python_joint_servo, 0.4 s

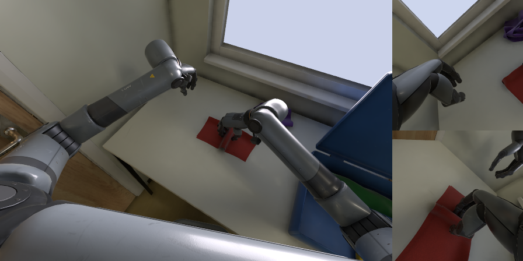R joints 20 34 -37 111 52 -67 -20, 502 -51 817, 1 0 -100, 37 93 1, 27, tips 16 21 124, 25 65 125, 6 65 125, -14 62 121. L joints 36 44 -38 106 39 -71 31, 625 135 926, 0 0 -100, -94 35 0, 24, tips 17 -26 123, 25 -67 124, 6 -67 124, -14 -68 121. Torso joints 653. Base. Head 10 56. Camera 119 12 1396, 55 10 -83, 17 -99 0
right.servo_j([0.346, 0.591, -0.648, 1.942, 0.904, -1.170, -0.351])
right.gripper.move(0.027)
right.move_thumb(0.016, 0.021, 0.124)
right.move_index(0.025, 0.065, 0.125)
right.move_middle(0.006, 0.065, 0.125)
right.move_ring(-0.014, 0.062, 0.121)
left.servo_j([0.629, 0.762, -0.661, 1.851, 0.688, -1.235, 0.542])
left.gripper.move(0.024)
left.move_thumb(0.017, -0.026, 0.123)
left.move_index(0.025, -0.067, 0.124)
left.move_middle(0.006, -0.067, 0.124)
left.move_ring(-0.014, -0.068, 0.121)
torso.move(0.653)
base.move(0.000, 0.000, 0.000)
head.move(0.173, 0.978)

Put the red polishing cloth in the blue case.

right.servo_j([0.343, 0.590, -0.649, 1.935, 0.906, -1.162, -0.358])
right.gripper.move(0.010)
right.move_thumb(0.016, 0.031, 0.124)
right.move_index(0.024, 0.055, 0.125)
right.move_middle(0.006, 0.057, 0.125)
right.move_ring(-0.013, 0.053, 0.121)
left.servo_j([0.632, 0.761, -0.661, 1.849, 0.690, -1.236, 0.541])
left.gripper.move(0.025)
left.move_middle(0.006, -0.068, 0.124)
left.move_ring(-0.015, -0.068, 0.121)
